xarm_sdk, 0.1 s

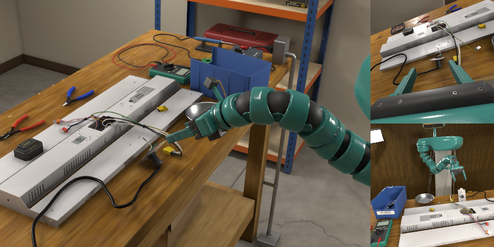R 449 485 142, 59 56 -57, 65 -75 -6, 78. Camera -632 849 808, 82 -29 -49, -31 -95 3
arm.set_servo_cartesian([448.6, 485.5, 141.6, -173.6, -54.8, 35.7])
arm.set_gripper_position(606)

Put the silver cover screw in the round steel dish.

arm.set_servo_cartesian([442.0, 480.3, 186.6, -167.8, -48.7, 34.6])
